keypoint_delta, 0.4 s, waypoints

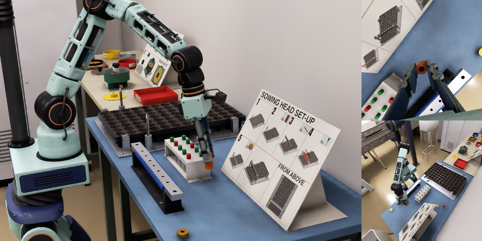R 56 626 1465, 19 98 -5, -26 0 -97, 22. Base. Camera 1656, -1 34 94, 100 4 0

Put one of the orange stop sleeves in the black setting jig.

R430462640490501476498501520 B500500500
